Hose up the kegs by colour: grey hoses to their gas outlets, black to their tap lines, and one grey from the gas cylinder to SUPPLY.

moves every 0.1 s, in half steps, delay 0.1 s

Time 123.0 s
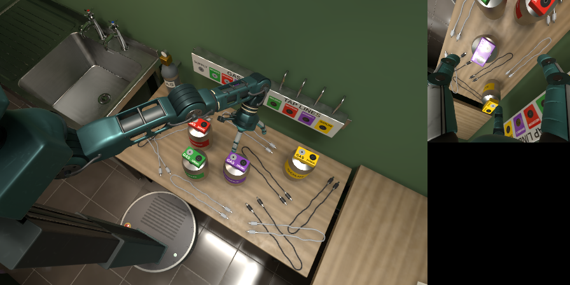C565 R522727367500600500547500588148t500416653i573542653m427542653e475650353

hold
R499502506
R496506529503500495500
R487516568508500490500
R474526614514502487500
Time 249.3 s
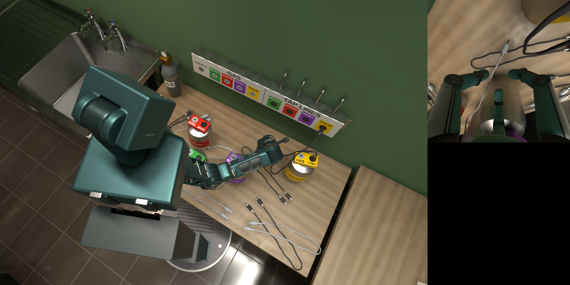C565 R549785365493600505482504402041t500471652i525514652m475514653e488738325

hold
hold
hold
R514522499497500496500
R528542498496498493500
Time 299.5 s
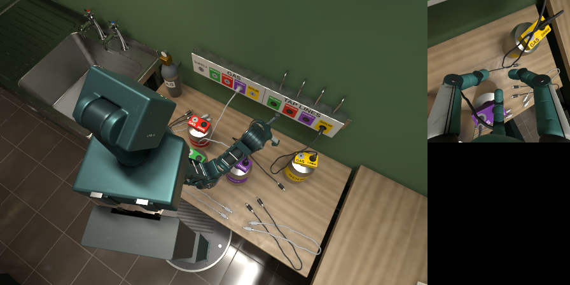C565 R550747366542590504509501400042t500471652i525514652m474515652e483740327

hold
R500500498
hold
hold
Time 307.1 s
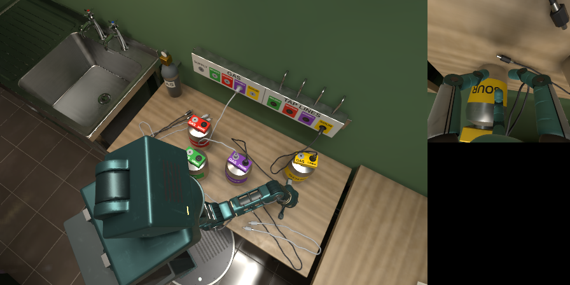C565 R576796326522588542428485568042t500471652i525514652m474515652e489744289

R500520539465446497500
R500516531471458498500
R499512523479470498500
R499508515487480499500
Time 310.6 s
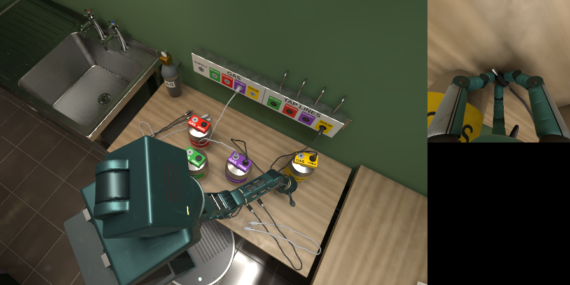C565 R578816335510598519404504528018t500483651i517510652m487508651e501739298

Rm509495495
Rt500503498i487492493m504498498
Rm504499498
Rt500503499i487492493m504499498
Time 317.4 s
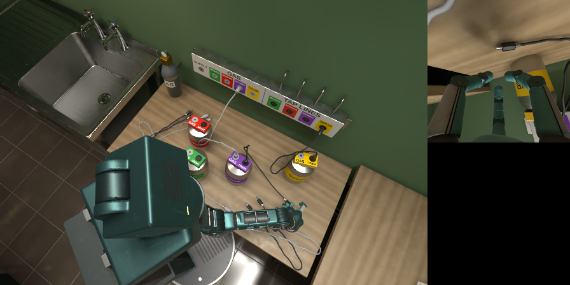C565 R587800305550567555483445582025t500479652i518510652m482510652e491744283

R487504509545566509500
R488504511545566509500
R488504511543566510500
R490502510543568512500
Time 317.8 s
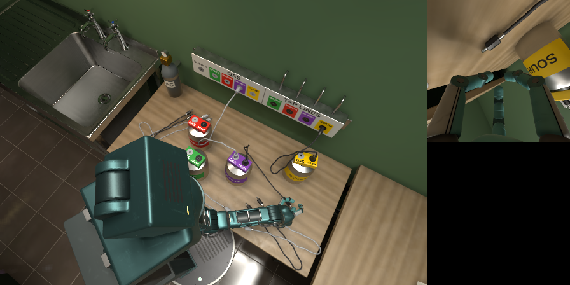C565 R585800307573553544526420555025t500479652i518511652m482510652e483745283

R490502510543568512500
R490502512541568512500
R490502512541568512500
R490502510542568514500
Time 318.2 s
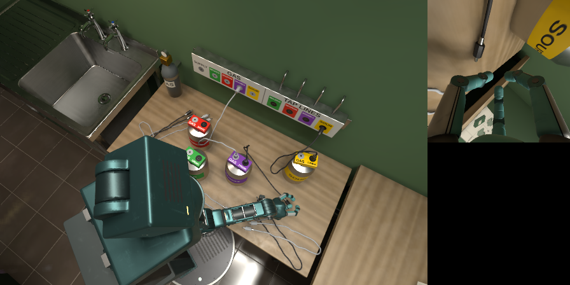C565 R583801309583551523548414517025t500479652i518511652m482510652e480745283

R490502510542566514500
R492502512540566516500
R494502511540568516500
R494504511540568516500
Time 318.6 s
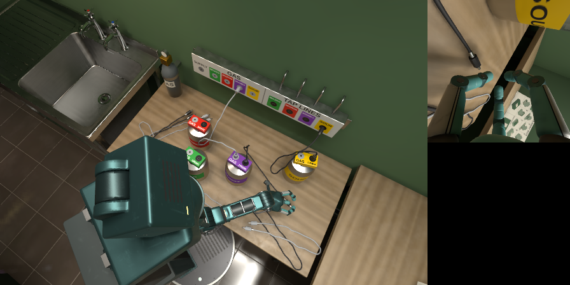C565 R581801310583556498553421468025t500479652i518511652m482510652e481745284

R492504512540568516500
R494502511540568516500
R494502511540568516500
R496502511540568514500
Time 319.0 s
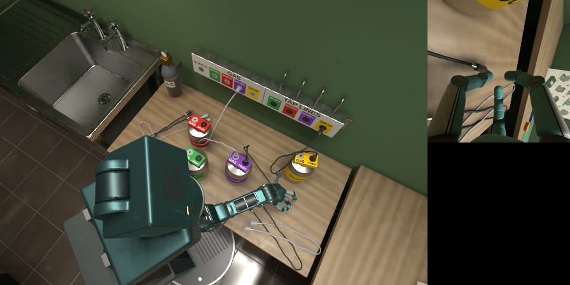C565 R579802312569569478535442426025t500479652i518511652m482510652e484745287

R496504511537570513500
R497506513535570513500
R497508515533568514500
R497510515529564514500
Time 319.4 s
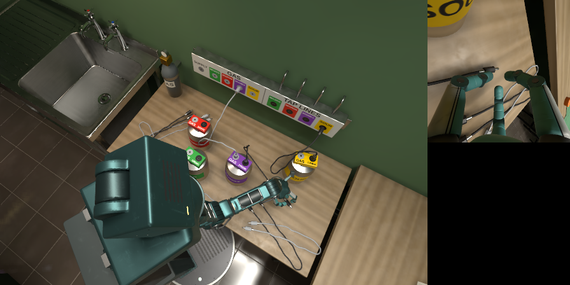C565 R578804315546583468491469405025t500479652i518511652m482510652e490743290

R497510515523558514500
R499510513517546511500
R498508511512536508500
R499504506507522505500
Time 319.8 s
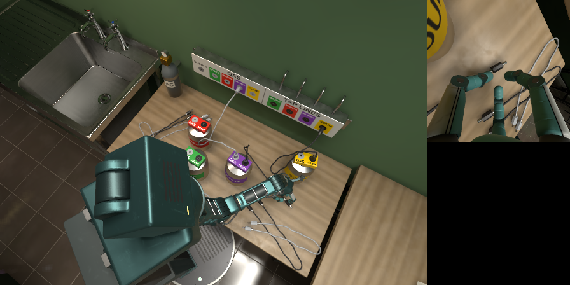C565 R577806317529590467463478409025t500479652i518511652m482510652e495742292

R498502502503512504500
R500502500
hold
hold
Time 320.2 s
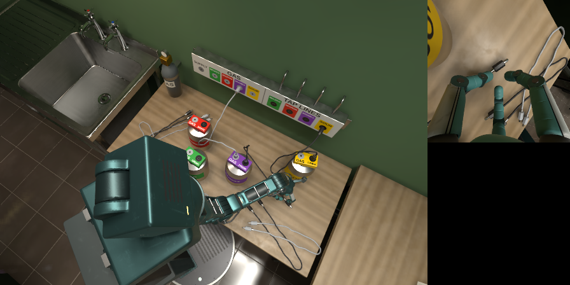C565 R577806318524591467457479412025t500479652i518511652m482510652e497741293

hold
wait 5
R507512496500502500500
R515524493
R519530492500504500500
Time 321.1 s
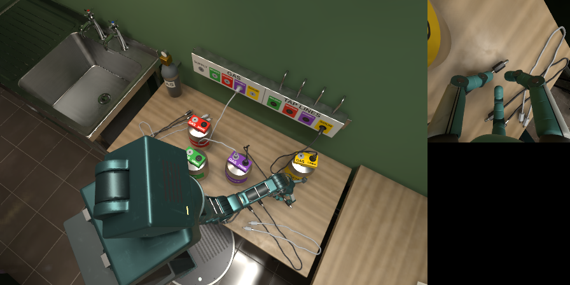C565 R579809317524591466456479413025t500479652i518511652m482510652e498741294

R517528492
R511528496
R504530497
R500528500
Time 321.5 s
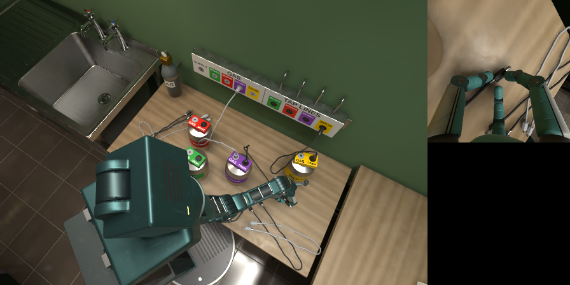C565 R581814316523591466455479413025t500479652i518511652m482510652e501740294

R500524498
R499520494
R500518490
R503516487i499500502
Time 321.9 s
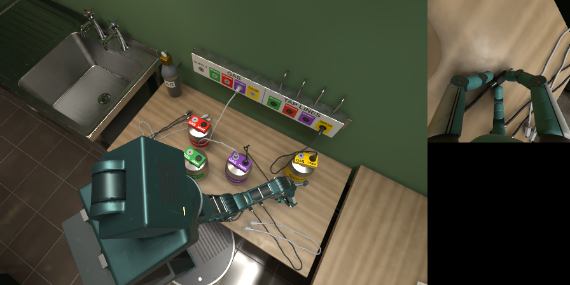C565 R582816316525591466455480413026t500479652i519511651m482510652e503739295

R503516487
Ri496498501
R497510495498500500500t500501500i499500500m502499500
R495510495493500497500t500504500m504498500
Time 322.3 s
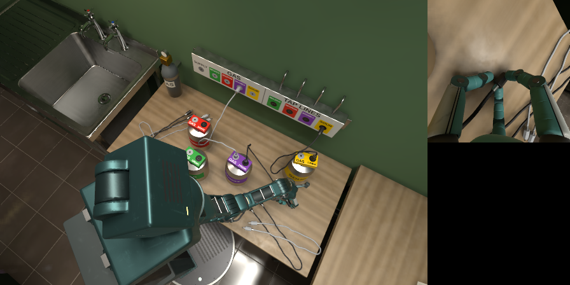C565 R583817315525591466455480413026t500480652i520511653m482510652e503739295

R497510495487500495500
R497510496482500490500t500503501m499500500
R498510498479502486500t500503501
R494510501477502486500t500501500i494497498m504498499
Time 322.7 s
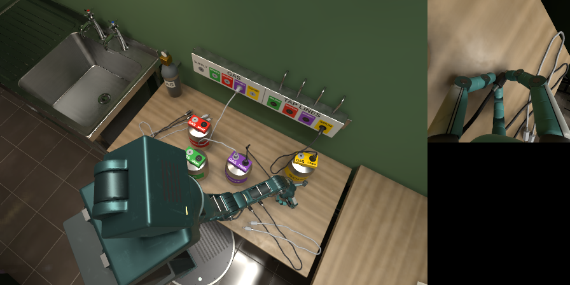C565 R583817314530585457453474416021t500485652i520512653m485509652e503739296

R494510501477500488500t500503498i489494495m510494496
R496508499486500493500t500507496i485492493m515492493
R496508499495500497500t500507496i488494494
R497506496i489494495
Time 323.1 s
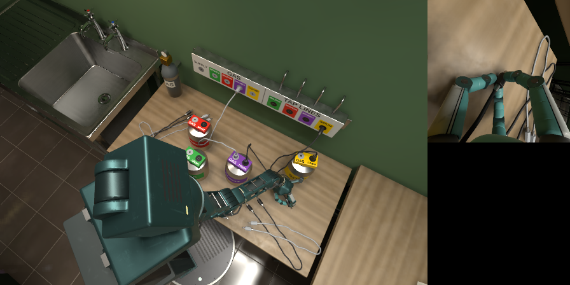C565 R583817314537577447450468419016t500487651i517510651m486508651e502738300

Ri489494495m512494494
hold
hold
R498502498t500518489i475486483m526485481
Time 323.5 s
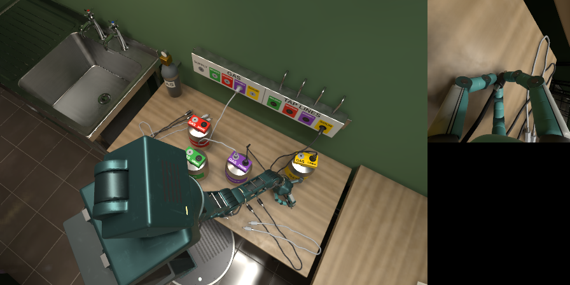C565 R583817314537576447451468419016t500487651i517510651m487508651e502739300

R498496498t500531477i460478464m540477461
R498486498t500536470i455475452m544474449
R498478498i456475453
R500472500t500532475i458477458m542476454
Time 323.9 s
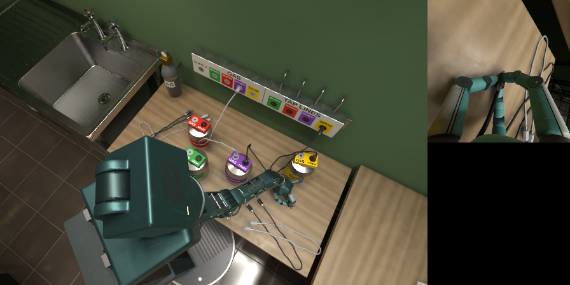C565 R582815314537577447451468419012t500489649i515509650m488507650e501739299

R500470500t500527480i463480467m539478462
R498478500t500523485i468483474m536479468
Ri467483474
R500498500i467483474
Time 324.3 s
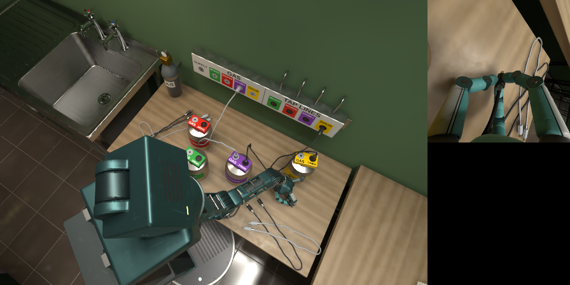C565 R582810314536577447451468419012t500489649i514508650m487507651e499740298

Ri467483475
Ri467483475
Ri467483474
Ri467483474
R498494502500498498500t499523485i467483474
R496474509505490495500t499523485i467483474m536479467
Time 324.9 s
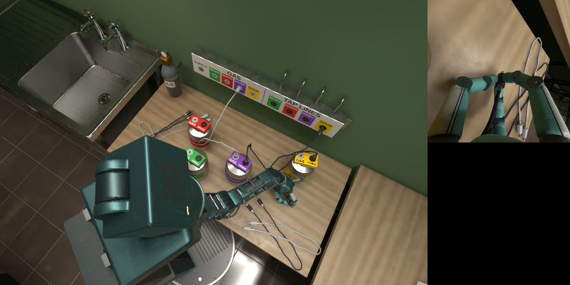C565 R582810314537577447451468419012t500489649i514508650m487507651e498740298

R490450518510480488500t499523485i467484474
R482422530513470473500t499523485i467484474
R476400542515464462500t499527481i463481468m539477460
R471386547512460459500t499530477i460479462m542475454
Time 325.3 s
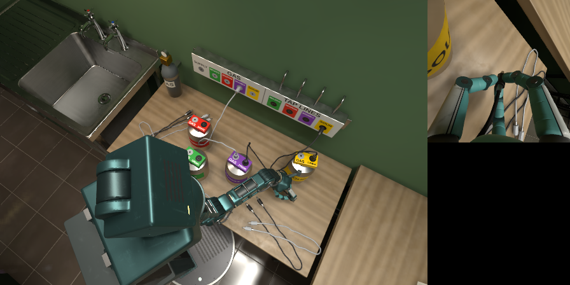C565 R580798319554574460461480410012t500489649i514508650m487507651e489743292

R473380548510458459500t499533473i457478456m544474447
R475380548505456466500t499533473i457478456
R477378548505452474500t499532474i457478456
R478380552504448481500t499532474i457478456
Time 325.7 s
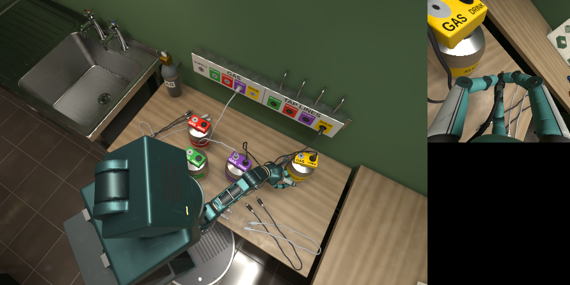C565 R575773330580559485486493401011t500490648i514508650m487507650e475746283

R478380553507446482500t499532474i457478456
R478380553510444482500t499532474i457478456
R481384555512442481500t499532474i457478456m544474446
R486396562512438479500t499532474i457478456
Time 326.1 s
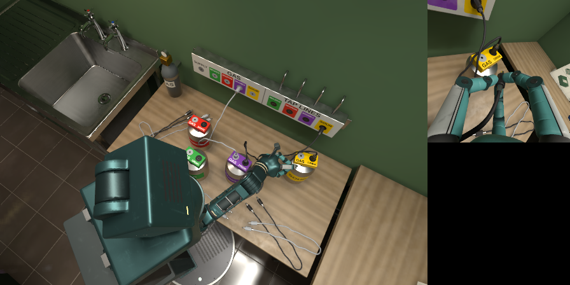C565 R570748341586548520524498403011t500490648i514508650m487507650e472746281

R498418572507432476500t499532475i457478457
R525464583503430473500t499532475i457478457
R549510590498432472500t499532475i457478457
R559546586499440478500t499532475i457478457m545474445
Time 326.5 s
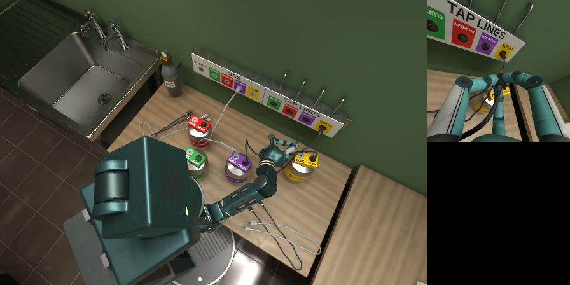C565 R572735358573532560565494424011t500490648i514508650m487507650e483745286

R558560576502450481500t499532475i457479457
R550558563503462485500t499532475i457479457
R541544553504472489500t499532475i457479457m545474444
R529528541503482493500t499532475i457479457
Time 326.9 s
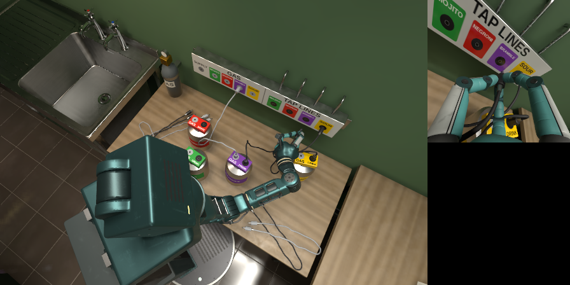C565 R582746374553522582584485449011t500490648i514508650m487507650e503739293

R521518530501490496500t499532475i457479457
R512510520t499532475i457479457
R506504511t499527480i461482465m542475452
R503500504t499523485i465485473m539477460
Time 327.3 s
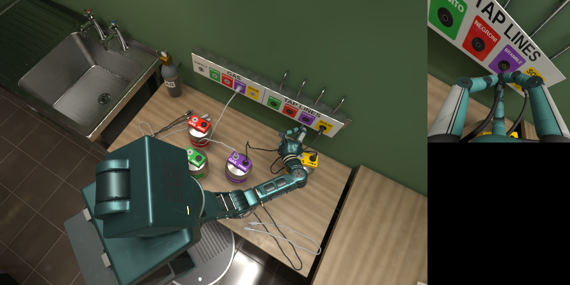C565 R586749380549519585587483454011t500490648i514508650m487507650e512735297

Rt499521487i467486476m538478463
Rt499521487i467486476
Rt499522486i467486475
Rt499522486i467486476m538477462
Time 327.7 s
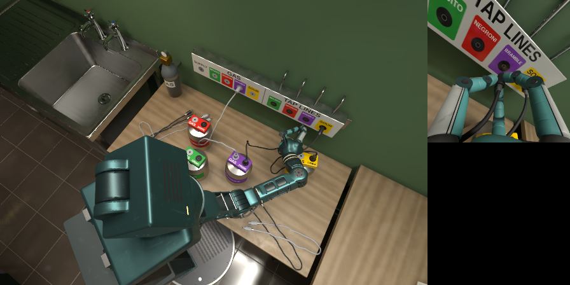C565 R586749380549520585587483454012t500489649i515508650m487507651e512734298

Rt499522486i467486476m538477462
Rt499522486i467487476
Rt498522486i467487476
Rt498522486i467487476m538477461
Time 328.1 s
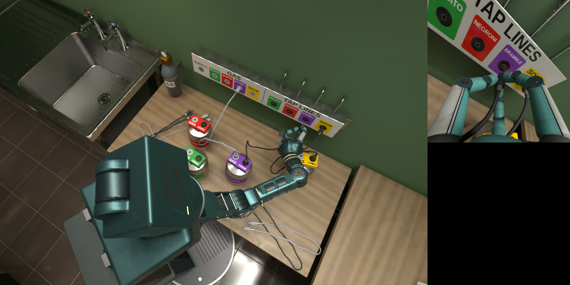C565 R586749380549520585587483454012t500489649i515508650m487507651e512734298

Rt498522486i467487476m538477461
Rt498522486i467487476m538477461
Rt498522487i467487477m538477461
Rt498522486i467487476m538477460
Rt498522486i467487476m538477460
Rt498522486i467487477m538477460
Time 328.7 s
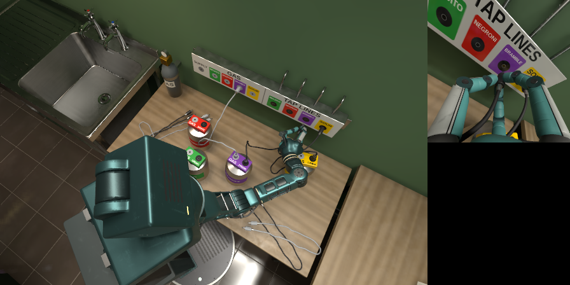C565 R586749380549520585587483454012t500489649i515508650m487507650e512734298

Rt498522486i467487477m538477460
Rt498522486i467487477m539477460
R500500502t498522486i467488477m539477460
R509500513500496500500t498521486i467488477m539477460
R517498523502494500500t498521486i467488477m539477459
R517498525t498521486i467488477m539477459
R510500518t498521486i467488477m539477459
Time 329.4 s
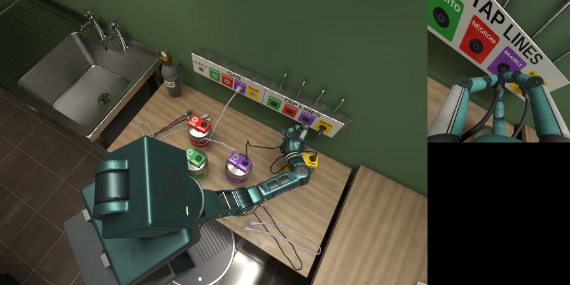C565 R588749383547519586588483456012t500489649i515508650m488507650e515732299

R506500511t498521486i467488477m539477459
R504498509t498521486i467488477
R504498509t498521486i467488477m539476458
R506500509t498521486i467488477m539476458
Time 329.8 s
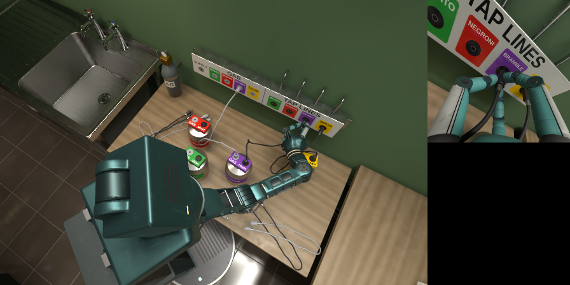C565 R590749386547519586588483456012t500489649i515508650m488507650e518730301

R508500509t498521486i467488477m539476458
R506500509t498521487i467488478m539476459
Rt498525483i463486472m542475452
R506500507t498529479i460483466m544474445
